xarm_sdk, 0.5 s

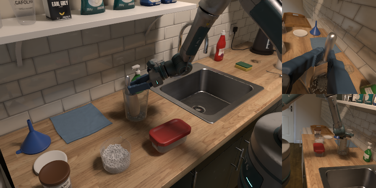R 616 -308 165, 90 15 -42, 16 -99 0, 16. Camera 481 543 643, 8 -85 -51, -100 -10 0
arm.set_servo_cartesian([615.8, -307.6, 165.3, -179.8, -65.3, 9.1])
arm.set_gripper_position(154)

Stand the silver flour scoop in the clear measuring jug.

arm.set_servo_cartesian([613.1, -308.4, 167.2, -179.7, -65.2, 9.0])
arm.set_gripper_position(259)
